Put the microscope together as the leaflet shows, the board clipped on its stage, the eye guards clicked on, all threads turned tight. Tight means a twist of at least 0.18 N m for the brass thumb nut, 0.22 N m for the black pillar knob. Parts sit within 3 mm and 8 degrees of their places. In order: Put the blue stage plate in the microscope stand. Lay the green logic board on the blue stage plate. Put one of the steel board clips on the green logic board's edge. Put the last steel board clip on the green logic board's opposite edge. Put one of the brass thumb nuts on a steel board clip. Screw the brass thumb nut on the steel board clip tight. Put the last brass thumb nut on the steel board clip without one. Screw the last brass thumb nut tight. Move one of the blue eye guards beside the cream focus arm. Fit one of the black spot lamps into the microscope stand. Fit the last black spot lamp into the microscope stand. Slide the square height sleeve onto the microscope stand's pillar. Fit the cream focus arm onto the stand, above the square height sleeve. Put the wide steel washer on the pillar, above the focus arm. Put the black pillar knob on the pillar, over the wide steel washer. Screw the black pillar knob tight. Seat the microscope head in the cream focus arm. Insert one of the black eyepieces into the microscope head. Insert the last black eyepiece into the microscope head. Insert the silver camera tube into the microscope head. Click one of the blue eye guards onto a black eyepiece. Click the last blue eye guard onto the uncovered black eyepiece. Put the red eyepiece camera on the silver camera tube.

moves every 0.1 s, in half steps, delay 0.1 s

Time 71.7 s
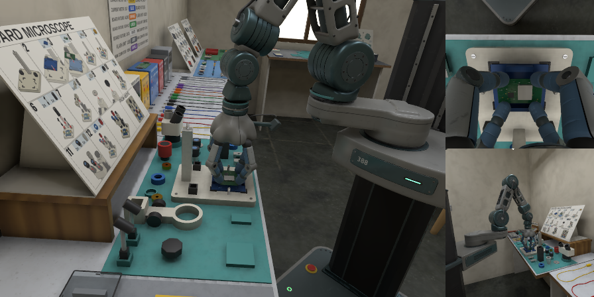C526 R514596414500600500429500430049t500466658i534500658m500534658r466500658e547468423

hold
hold
R500504500
R499508502
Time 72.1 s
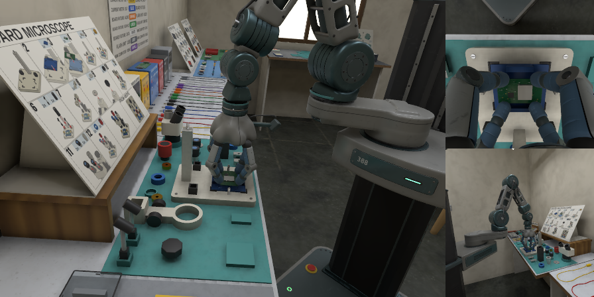C526 R514597414500600500429500430049t500466658i534500658m500534658r466500658e547468424

R498508503500502500500
R499506502
R500506500
R500508500
